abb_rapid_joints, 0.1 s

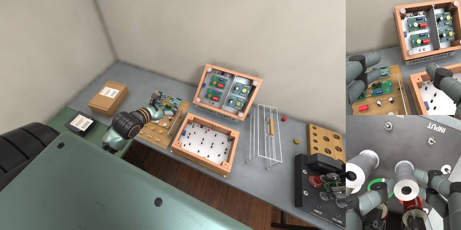R joints 21 41 58 40 -88 -131, 468 -567 917, -2 4 -100, -35 94 4, 18, tips 0 -17 144, 12 19 145, -12 18 146. L joints -26 16 140 14 -44 85, 470 220 1121, 91 -20 -38, -25 -96 -10, 59, tips 0 39 146, 12 -37 147, -12 -37 147. Torso joints 859. Base. Camera 114 32 1609, 51 24 -83, 43 -90 0
T_ROB_R: MoveAbsJ [21.1,41.3,58.1,39.8,-87.9,-130.8], vmax, fine, tool0;
T_ROB_R: g_MoveTo 18.1;
T_ROB_R: Set_thumb [0.0,-16.7,144.4];
T_ROB_R: Set_index [11.5,18.8,145.4];
T_ROB_R: Set_middle [-11.5,18.0,146.1];
T_ROB_L: MoveAbsJ [-26.3,16.2,139.8,14.2,-44.0,85.2], vmax, fine, tool0;
T_ROB_L: g_MoveTo 59.2;
T_ROB_L: Set_thumb [0.0,38.8,145.5];
T_ROB_L: Set_index [11.5,-37.5,146.9];
T_ROB_L: Set_middle [-11.5,-37.5,146.9];
Set_torso [859.3];
Set_base [0.0,0.0,0.0];

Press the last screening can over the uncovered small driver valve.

T_ROB_R: MoveAbsJ [22.5,39.6,53.6,38.0,-85.4,-132.8], vmax, fine, tool0;
T_ROB_R: g_MoveTo 2.8;
T_ROB_R: Set_thumb [0.0,17.3,123.4];
T_ROB_R: Set_index [11.5,-8.2,133.4];
T_ROB_R: Set_middle [-11.5,-11.0,132.1];
T_ROB_L: MoveAbsJ [-25.6,14.6,139.6,14.4,-45.0,83.4], vmax, fine, tool0;
T_ROB_L: g_MoveTo 59.5;
T_ROB_L: Set_thumb [0.0,38.8,146.2];
T_ROB_L: Set_index [11.5,-37.8,146.9];
T_ROB_L: Set_middle [-11.5,-37.8,146.9];
Set_base [0.1,0.0,0.0];
